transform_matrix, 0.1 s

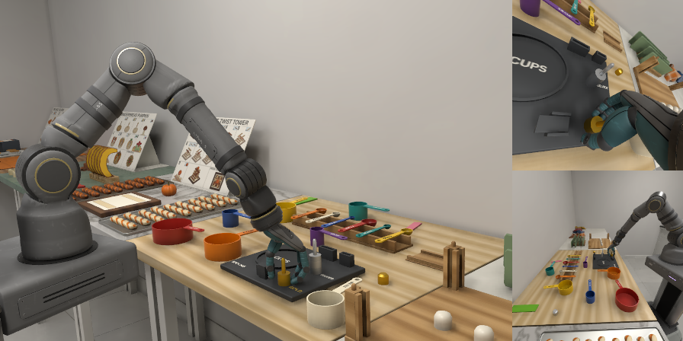R 342 -338 32, -14 17 -98, 59 -78 -22, 32, tips 13 17 105, 17 61 106, 3 61 106. Base. Camera -470 -928 444, 77 61 -19, 61 -79 -6
matrix: 0.798 0.587 -0.135 0.342 0.602 -0.779 0.174 -0.338 -0.003 -0.221 -0.975 0.032; gripper: 0.032; thumb: 0.013 0.017 0.105; index: 0.017 0.061 0.106; middle: 0.003 0.061 0.106
base: 0.000 0.000 0.000

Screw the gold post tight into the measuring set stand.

matrix: 0.334 0.921 -0.201 0.343 0.943 -0.325 0.078 -0.339 0.006 -0.215 -0.977 0.034; thumb: 0.013 0.016 0.105; index: 0.017 0.062 0.106
